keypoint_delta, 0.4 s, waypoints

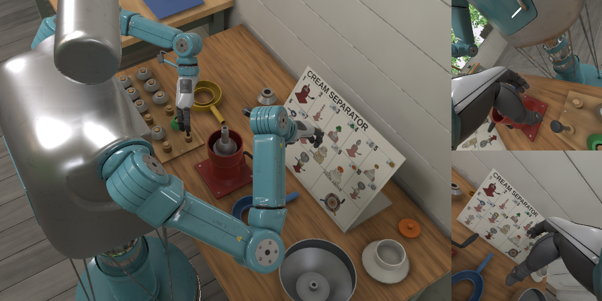R 170 1042 792, 0 100 0, 86 0 51, 96, tips 15 -12 123, 21 106 124, 4 106 125. L -132 1157 1005, 0 100 -2, 1 2 100, 64, tips 16 -8 125, 21 -86 125, 4 -86 125. Base. Camera 1333, -1 80 61, 100 1 0

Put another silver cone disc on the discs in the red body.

R500500500500500500500500500 L398610568519500500477499497t500500500i500500500m500500500
